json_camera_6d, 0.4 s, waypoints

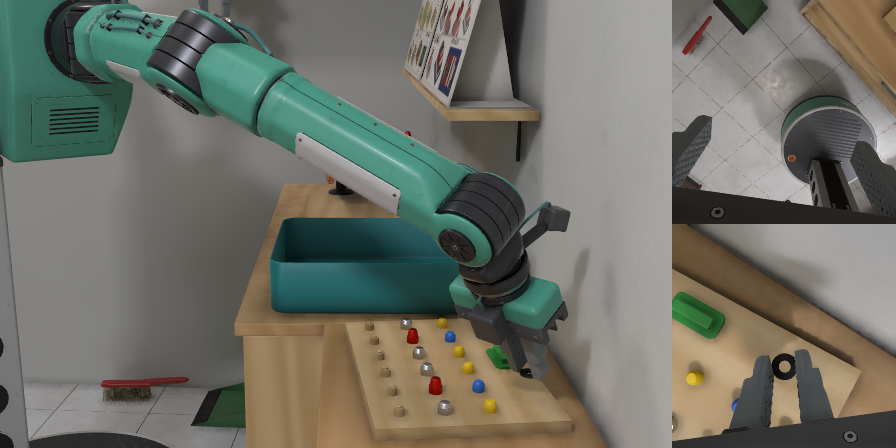R 213 154 923, 36 76 54, 68 18 -71, 18. L -297 -518 2031, 0 97 24, 55 20 -81, 110. Base. Camera 431, 0 -97 -24
{"right": {"position": [0.213, 0.154, 0.923], "rotation": [0.635, -0.623, 0.456, 0.684, 0.180, -0.707], "gripper": 0.018}, "left": {"position": [-0.297, -0.518, 2.031], "rotation": [0.837, -0.132, 0.532, 0.548, 0.205, -0.811], "gripper": 0.110}, "base": [0.000, 0.000, 0.000]}

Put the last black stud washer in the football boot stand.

{"right": {"position": [0.158, 0.034, 0.986], "rotation": [0.671, -0.616, 0.413, 0.631, 0.182, -0.754], "gripper": 0.000}, "left": {"position": [-0.298, -0.518, 2.031], "rotation": [0.836, -0.134, 0.531, 0.548, 0.203, -0.811], "gripper": 0.110}, "base": [0.000, 0.000, 0.000]}
